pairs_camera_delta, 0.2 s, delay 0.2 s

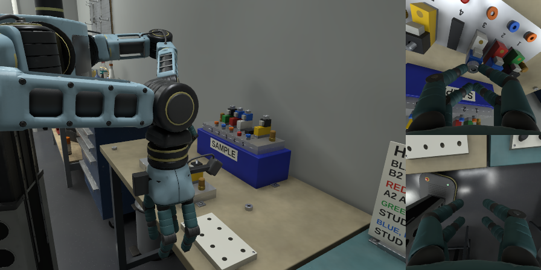R -55 167 453, -2 95 30, 47 28 -84, 32, tips 19 -24 131, 19 24 131, -19 24 131, -19 -24 131. L -62 36 946, 18 80 57, -82 -19 53, 15, tips 19 15 130, 19 -16 131, -19 -7 127, -19 6 127. Base. Camera 1288, 2 -95 -30

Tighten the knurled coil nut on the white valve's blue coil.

R: position x=+0 y=+0 z=+1 rotation rx=-0.1 ry=+0.0 rz=+0.0 grip=-1 thumb thumb_x=+0 thumb_y=+0 thumb_z=+0 index index_x=+0 index_y=+0 index_z=+0 middle middle_x=+0 middle_y=+0 middle_z=+0 ring ring_x=+0 ring_y=+0 ring_z=+0 | L: position x=+0 y=-2 z=+3 rotation rx=+0.8 ry=-6.5 rz=-2.1 grip=+8 thumb thumb_x=+0 thumb_y=+5 thumb_z=+0 index index_x=+0 index_y=-4 index_z=+0 middle middle_x=+0 middle_y=-3 middle_z=+0 ring ring_x=+0 ring_y=+3 ring_z=+0 | base forward=+0 left=+0 turn_left=+0.0
